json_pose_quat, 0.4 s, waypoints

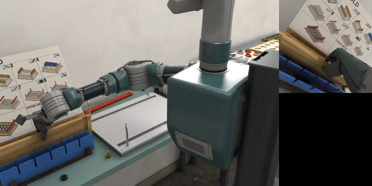R 587 219 87, 18 -3 -98, 97 -17 18, 1, tips 15 38 124, 16 62 125, 6 45 63, -10 43 56, -22 42 51. Base. Camera -253 630 660, 60 -67 -43, -76 -65 -3
{"arm": {"position": [0.587, 0.219, 0.087], "rotation": [0.067, 0.763, 0.640, 0.059], "gripper": 0.001, "thumb": [0.015, 0.038, 0.124], "index": [0.016, 0.062, 0.125], "middle": [0.006, 0.045, 0.063], "ring": [-0.010, 0.043, 0.056], "little": [-0.022, 0.042, 0.051]}, "base": [0.000, 0.000, 0.000]}

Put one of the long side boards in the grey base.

{"arm": {"position": [0.581, 0.163, 0.136], "gripper": 0.000, "thumb": [0.020, 0.076, 0.101], "index": [0.024, 0.022, 0.101], "ring": [-0.011, 0.043, 0.056]}}
